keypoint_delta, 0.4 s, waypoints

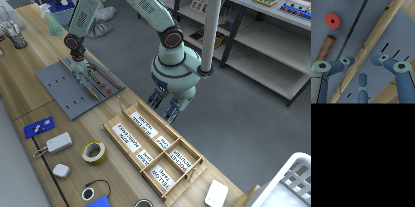R -406 731 750, -11 99 -10, -72 -15 -68, 37, tips 0 -26 146, 23 13 146, -23 13 146. Base. Camera 810, 0 78 63, 100 0 0

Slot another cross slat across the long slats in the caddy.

R502525502504501503498499497t500500500i500500500m500500500 B500501500
